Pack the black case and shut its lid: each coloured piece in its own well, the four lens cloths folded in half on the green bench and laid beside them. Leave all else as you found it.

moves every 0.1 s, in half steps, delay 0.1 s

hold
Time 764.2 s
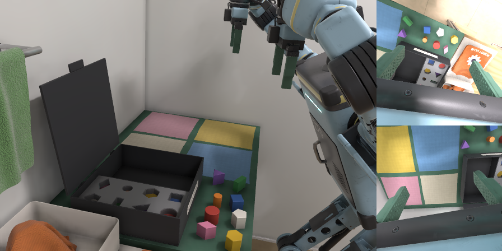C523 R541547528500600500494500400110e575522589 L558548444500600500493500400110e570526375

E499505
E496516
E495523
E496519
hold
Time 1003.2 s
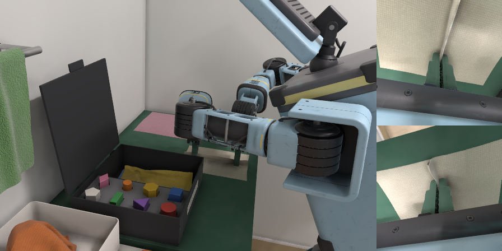C523 R556655525501600500478500403002e595578587 L515653535500600500478500403002e507583460

hold
hold
L500508500
hold
hold
L499506498
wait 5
L500508500
hold
hold
L499506498
hold
hold
hold
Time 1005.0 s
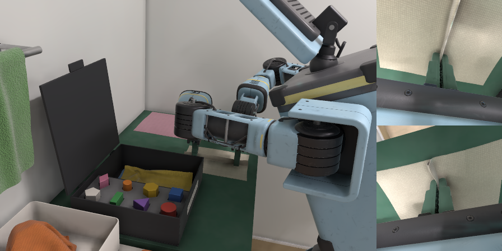C523 R556655525501600500478500403002e595578587 L515653535500600500478500403002e507583460

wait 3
R500498500 L499500498
R499490498 L500492496
R498480496 L499482494
R499472494499500503500 L498472492
R501470488 L499468489
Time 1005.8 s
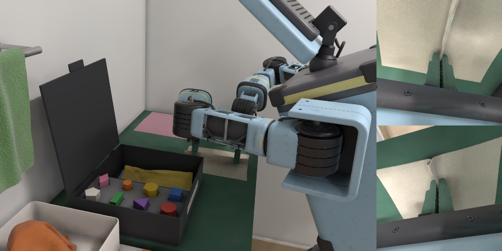C523 R555651525500600500478500403002e595576587 L514650534500600500478500403002e505582459

R499470485 L500468487
R497470481 L497470481
R497472481 L497474479
R498472479 L497474479
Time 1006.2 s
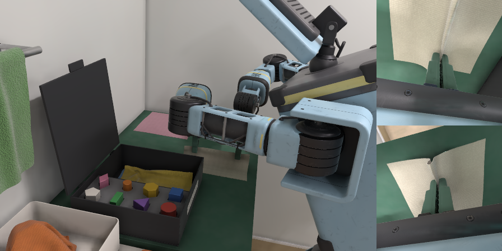C523 R555644521500600500478500403002e593573586 L514643530500600500478500403002e502578455

R497472477 L497472479
R497472477 L498472479
R498472479 L498474479
R498474479 L497474479e488478484
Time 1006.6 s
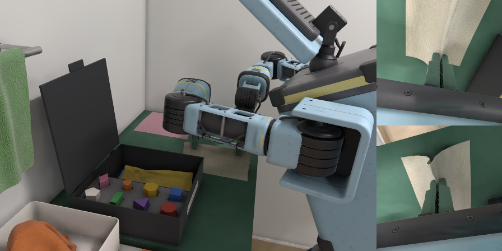C523 R555638516500600500478500403002e589570584 L514637525500600500477500403002e499575450

R497472479e482478486 L496472478
R498472479 L496472478
R498472479 L497472479
R497478479 L497476481
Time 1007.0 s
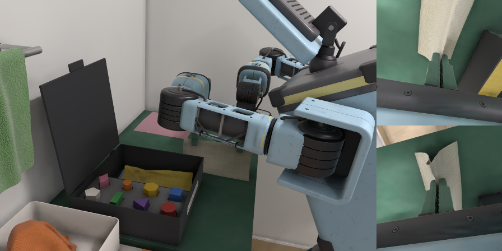C523 R554632512500600500478500403002e586565581 L513631521500600500477500403002e496570446

R498480483 L497478484
R498484487 L498484487
R499488489 L498490492
R499494494 L500494496
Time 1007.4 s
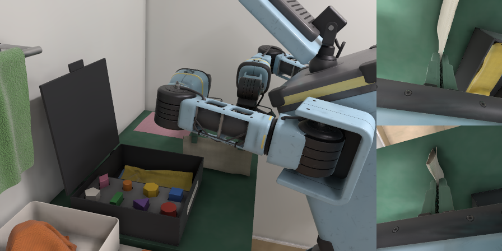C523 R554629509500600500478500403002e583563579 L513628518500600500477500403002e495569443

L499498498
hold
hold
hold
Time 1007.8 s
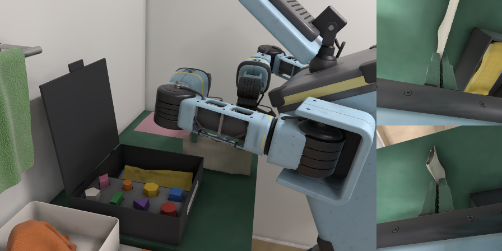C523 R554628509500600500478500403002e583563579 L513627518500600500477500403002e495568443

hold
hold
hold
hold
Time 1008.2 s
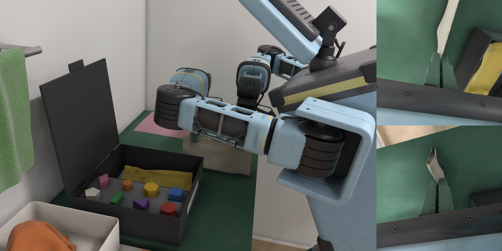C523 R554628509500600500478500403002e583563579 L513627518500600500477500403002e495568443

hold
hold
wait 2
R503502505 L500502504500498500500
R503506510 L503506510
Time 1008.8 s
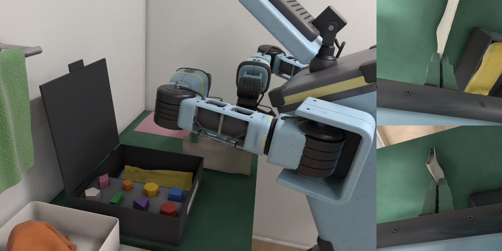C523 R554629509500600500478500403002e583563579 L513627518500600500478500402002e495568443

R505510515 L505510515
R505512520499498498500 L505512520
R506514522 L504514522
R506514522 L504516522
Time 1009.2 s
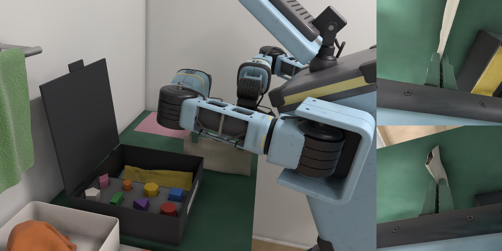C523 R555631513501600499478499402002e587565582 L514630522500600500478500402002e497570447

R506516522 L504516522501500502500
R504518522 L505516520
R506520522 L505518520
R505520520 L505520520
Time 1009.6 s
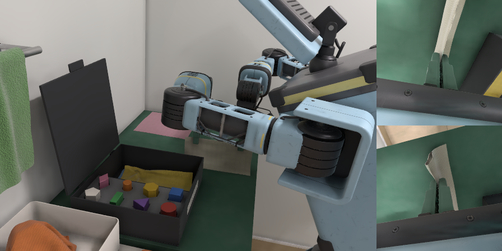C523 R556635517501600499478499402002e591568585 L515633526500600500478500402002e500572451

R505518520 L505520520
R505518520503500501500 L505518520
R505520520 L505518520
R505520520e515504508 L505520520
